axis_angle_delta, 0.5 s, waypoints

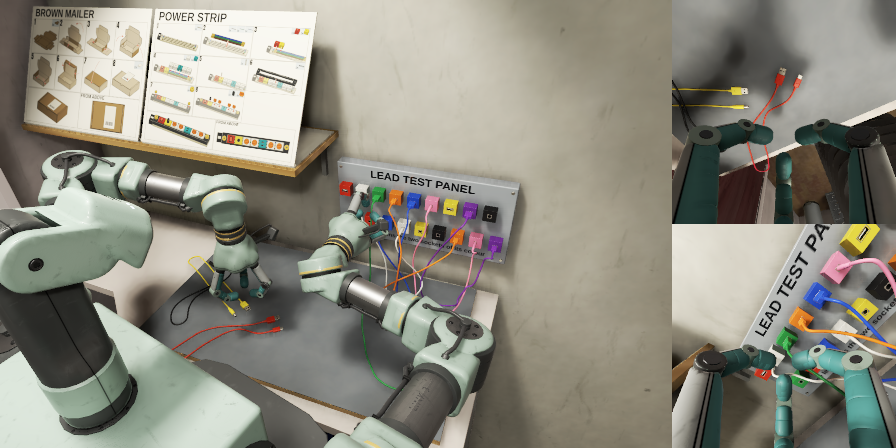R 673 102 257, 98 18 -1, 0 -4 -100, 21, tips 0 -18 133, 16 9 133, -16 10 133. L 412 252 139, 0 -1 -100, 24 -97 1, 28, tips 0 22 132, 19 -11 132, -19 -11 133. Base. Camera -52 -350 799, 66 50 -56, 57 -82 -6

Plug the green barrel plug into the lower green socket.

right position: -7.2 -8.3 0.2; rotation: 0.55 0.34 0.76 3.2; gripper: 2.2; thumb: 0.0 -0.1 0.1; index: 0.0 0.1 0.0; middle: 0.0 0.0 -0.1
left position: 1.7 -4.8 -0.7; rotation: 0.20 -0.19 -0.96 4.2; gripper: 1.9; thumb: 0.0 -0.4 -0.1; index: -0.5 0.3 -0.2; middle: 0.5 0.3 -0.2
base: 0.0 0.0 0.0
